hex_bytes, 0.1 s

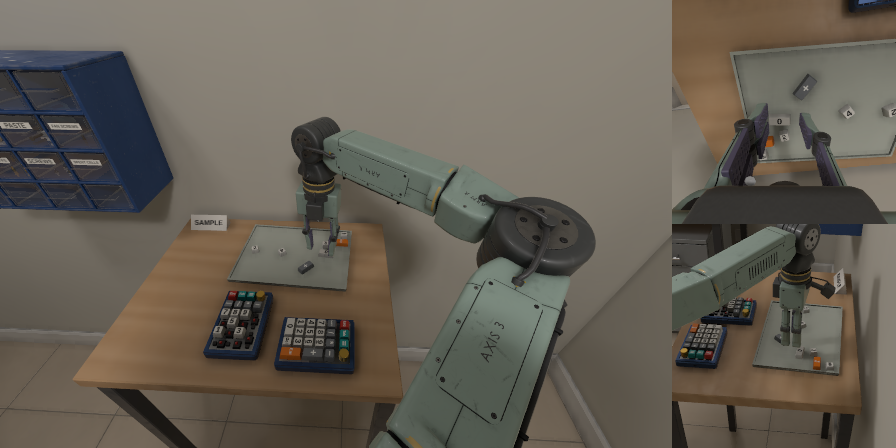R -35 448 494, 0 100 -1, -98 0 18, 40. Base. Camera 510, 0 62 78, 100 0 0

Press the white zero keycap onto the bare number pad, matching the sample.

7E57F2837800800800AA2800800800
